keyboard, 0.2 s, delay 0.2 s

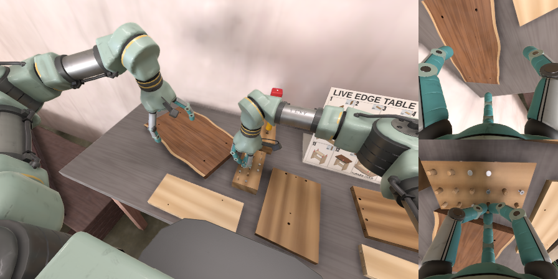R 125 503 383, 0 100 0, -78 0 -62, 3, tips 0 -10 146, 8 4 146, -9 5 146. L -129 350 431, 9 97 23, -37 25 -89, 128, tips 0 72 147, 63 -36 147, -63 -36 147. Base. Head 21 45. Camera 1431, 0 71 70, 100 0 0

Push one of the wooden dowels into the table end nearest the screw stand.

R> d28 r7 s6 x3
